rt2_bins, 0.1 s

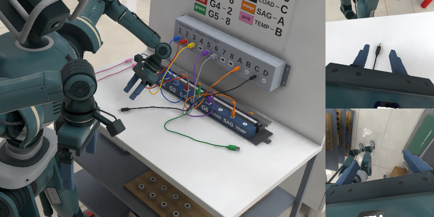R 312 -366 412, 0 0 -100, 0 -100 0, 110. L 185 435 80, -47 -43 -77, -63 78 -5, 50. Base. Camera 611 -1077 1090, -16 81 -56, 97 25 8

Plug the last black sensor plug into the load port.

0 128 128 128 128 128 128 0 128 127 120 129 131 124 139 128 128 128
